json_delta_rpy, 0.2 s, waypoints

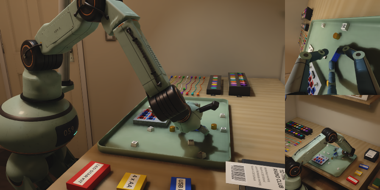R 564 7 30, 21 82 -54, -13 -52 -84, 32, tips 0 -21 145, 22 9 146, -25 12 146. Base. Camera 644 -768 352, -32 91 -27, 95 32 -4

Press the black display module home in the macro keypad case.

{"arm": {"position": {"x": -1.8, "y": -6.6, "z": 0.9}, "rotation": {"roll": 4.4, "pitch": -1.3, "yaw": -0.6}, "grip": 0.12, "index": {"index_x": -6.4, "index_y": -0.3, "index_z": -1.9}, "middle": {"middle_x": 5.3, "middle_y": -1.1, "middle_z": -2.0}}, "base": {"forward": -0.1, "left": 0.2, "turn_left": 0.0}}
